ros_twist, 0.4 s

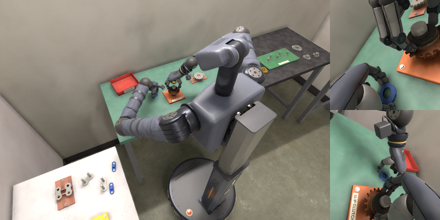R 479 -86 79, 0 0 -100, 63 77 0, 46, tips 15 16 125, 24 77 125, 6 77 125, -10 41 57, -22 40 53. L 562 17 14, 0 0 -100, -65 76 0, 47, tips 15 -17 124, 23 -79 125, 6 -79 125, -10 -40 63, -21 -40 57. Base. Camera -281 502 1031, 52 -35 -78, -58 -81 -3

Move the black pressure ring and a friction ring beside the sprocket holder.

right_twist: {linear: {x: 0.002, y: 0.000, z: -0.003}, angular: {x: 0.00, y: 0.00, z: 0.00}}
right_gripper: {position: 0.040}
right_thumb: {thumb_x: 0.000, thumb_y: 0.013, thumb_z: 0.000}
right_index: {index_x: -0.001, index_y: -0.011, index_z: 0.000}
right_middle: {middle_x: 0.000, middle_y: -0.011, middle_z: 0.000}
right_ring: {ring_x: 0.000, ring_y: -0.003, ring_z: 0.023}
right_little: {little_x: 0.001, little_y: -0.002, little_z: 0.017}
left_twist: {linear: {x: 0.000, y: 0.000, z: 0.000}, angular: {x: 0.00, y: 0.00, z: 0.00}}
left_gripper: {position: 0.049}
left_thumb: {thumb_x: 0.000, thumb_y: 0.000, thumb_z: 0.000}
left_index: {index_x: 0.000, index_y: 0.000, index_z: 0.000}
left_middle: {middle_x: 0.000, middle_y: 0.000, middle_z: 0.000}
left_ring: {ring_x: 0.000, ring_y: 0.000, ring_z: 0.000}
left_little: {little_x: 0.000, little_y: 0.000, little_z: 0.000}
cmd_vel: {linear: {x: 0.000, y: 0.000}, angular: {z: 0.000}}
